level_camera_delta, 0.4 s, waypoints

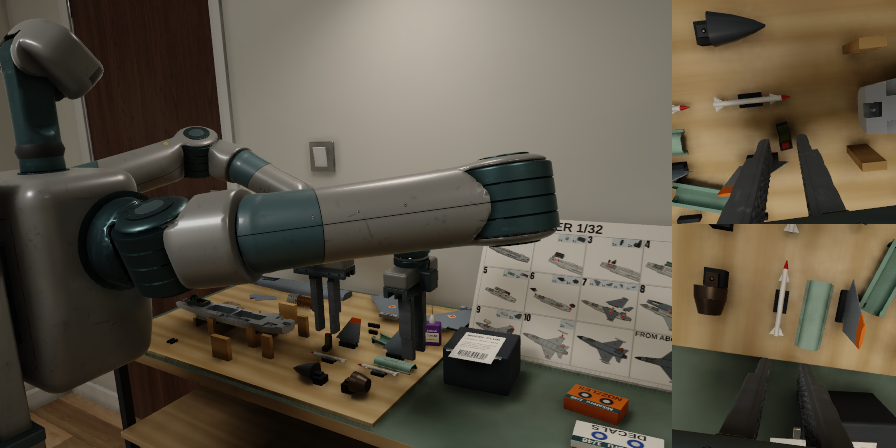R 119 442 941, 0 100 1, 57 -1 82, 30. L -46 452 1100, 0 100 1, -84 -1 54, 27. Base. Camera 1315, -1 20 98, 100 6 0

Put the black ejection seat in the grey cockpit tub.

R500500500 L499522503499490500501 B500500500
